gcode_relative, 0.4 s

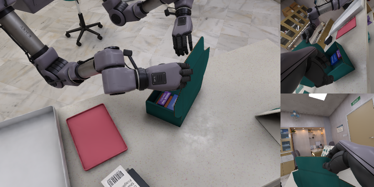R 649 -97 1024, 31 81 -50, 87 -3 49, 0, tips 16 42 124, 21 55 127, 5 53 125, -11 50 121, -28 49 110. L 568 136 904, 32 -19 -93, -8 97 -23, 31, tips 15 -24 124, 22 -70 126, 5 -69 126, -13 -70 122, -33 -70 110. Base. Camera 775 -589 1487, -34 56 -75, 89 45 -6

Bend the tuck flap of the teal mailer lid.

T1 G91 G1 X-12.3 Y0.9 Z-7.4 A-1.7 B-16.4 C0.3 S0.4
T1 M100 (index) 0.2 -1.0 -0.9
T2 G91 G1 X0.0 Y0.0 Z0.0 A0.0 B0.0 C0.0 S30.9
